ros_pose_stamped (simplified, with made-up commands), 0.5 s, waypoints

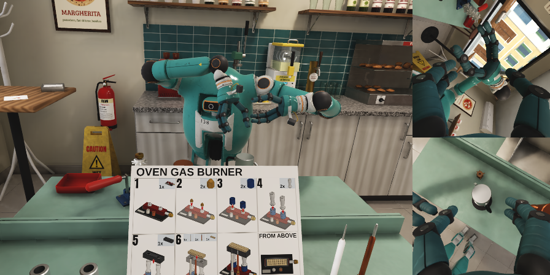R 508 126 268, 34 37 -86, 73 -68 0, 86, tips 0 -53 146, 12 51 147, -12 51 147. L 474 187 325, 12 -98 -17, 62 -6 78, 89, tips 0 54 145, 12 -53 147, -12 -53 147. Base. Camera 1465 152 570, -93 -13 -35, -15 99 4
right_pose: {position: {x: 0.5079, y: 0.1264, z: 0.2678}, orientation: {x: -0.885, y: -0.386, z: -0.239, w: 0.104}}
right_gripper: {position: 0.0864}
right_thumb: {thumb_x: 0.0000, thumb_y: -0.0525, thumb_z: 0.1456}
right_index: {index_x: 0.0115, index_y: 0.0508, index_z: 0.1470}
right_middle: {middle_x: -0.0115, middle_y: 0.0511, middle_z: 0.1468}
left_pose: {position: {x: 0.4743, y: 0.1874, z: 0.3251}, orientation: {x: 0.709, y: 0.290, z: -0.168, w: 0.621}}
left_gripper: {position: 0.0893}
left_thumb: {thumb_x: 0.0000, thumb_y: 0.0536, thumb_z: 0.1454}
left_index: {index_x: 0.0115, index_y: -0.0528, index_z: 0.1467}
left_middle: {middle_x: -0.0115, middle_y: -0.0527, middle_z: 0.1468}
base: {forward: 0.0000, left: 0.0000, turn_left: 0.000}

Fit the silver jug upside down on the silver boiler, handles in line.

right_pose: {position: {x: 0.5078, y: 0.1264, z: 0.2712}, orientation: {x: -0.885, y: -0.386, z: -0.238, w: 0.104}}
right_gripper: {position: 0.0870}
right_thumb: {thumb_x: 0.0000, thumb_y: -0.0527, thumb_z: 0.1456}
right_index: {index_x: 0.0115, index_y: 0.0512, index_z: 0.1469}
right_middle: {middle_x: -0.0115, middle_y: 0.0519, middle_z: 0.1466}
left_pose: {position: {x: 0.4745, y: 0.1874, z: 0.3250}, orientation: {x: 0.709, y: 0.290, z: -0.168, w: 0.621}}
left_gripper: {position: 0.0894}
left_thumb: {thumb_x: 0.0000, thumb_y: 0.0534, thumb_z: 0.1453}
left_index: {index_x: 0.0115, index_y: -0.0532, index_z: 0.1467}
left_middle: {middle_x: -0.0115, middle_y: -0.0531, middle_z: 0.1468}
base: {forward: 0.0002, left: 0.0002, turn_left: 0.000}
